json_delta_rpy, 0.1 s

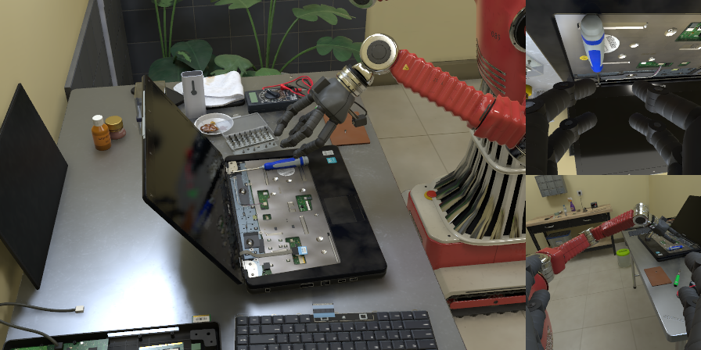R 393 -113 1067, 6 99 -12, 99 -8 -13, 126, tips 18 -74 147, 18 74 147, -18 74 147, -18 -74 147. L 725 456 849, 74 18 -65, -13 98 12, 32, tips 18 24 146, 18 -24 147, -18 -24 147, -18 24 147. Camera 861 1524 1582, -6 -80 -60, -100 10 -3

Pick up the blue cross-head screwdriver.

{"left": {"position": {"x": -2.3, "y": -2.8, "z": -0.9}, "rotation": {"roll": -1.6, "pitch": 1.0, "yaw": -0.7}}}
